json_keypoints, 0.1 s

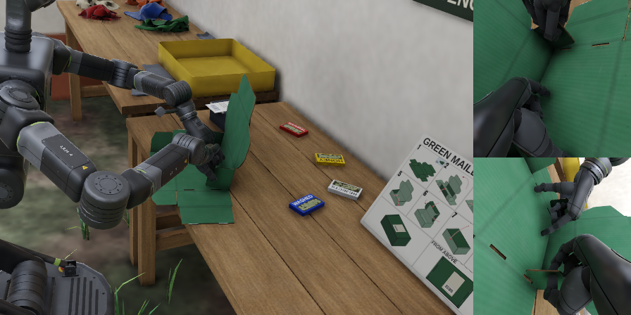R 558 -124 50, 54 6 -84, 11 98 14, 0, tips 17 37 105, 20 51 108, 6 45 63, -10 43 56, -22 42 51. L 530 34 13, 0 -2 -100, -67 74 -2, 73, tips 13 14 121, 16 -103 124, 6 -43 74, -10 -40 66, -22 -39 60. Base. Camera 277 -1412 851, 22 85 -49, 97 -21 9
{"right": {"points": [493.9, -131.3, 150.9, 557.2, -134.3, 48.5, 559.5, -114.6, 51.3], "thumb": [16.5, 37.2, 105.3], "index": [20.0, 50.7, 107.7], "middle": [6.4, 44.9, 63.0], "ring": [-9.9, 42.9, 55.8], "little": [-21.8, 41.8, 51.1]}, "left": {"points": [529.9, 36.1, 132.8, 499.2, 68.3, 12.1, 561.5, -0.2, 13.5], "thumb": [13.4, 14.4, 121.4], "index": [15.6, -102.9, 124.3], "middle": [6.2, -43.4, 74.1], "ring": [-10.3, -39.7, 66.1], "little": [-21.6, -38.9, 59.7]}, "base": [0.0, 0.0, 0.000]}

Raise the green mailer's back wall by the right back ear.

{"right": {"points": [488.8, -131.5, 141.1, 554.1, -134.5, 40.0, 556.2, -114.8, 42.7], "thumb": [19.1, 47.4, 100.3], "index": [21.8, 39.3, 99.5], "middle": [6.3, 45.0, 63.0], "ring": [-10.2, 42.4, 56.0], "little": [-21.3, 41.4, 51.1]}, "left": {"points": [530.0, 38.1, 118.8, 502.9, 65.8, -1.3, 555.6, 8.8, -1.2], "thumb": [14.8, 7.8, 122.4], "index": [15.0, -91.2, 126.7], "middle": [6.3, -43.1, 74.3], "ring": [-10.4, -39.8, 66.2], "little": [-21.4, -38.9, 59.7]}, "base": [0.1, 0.0, 0.000]}
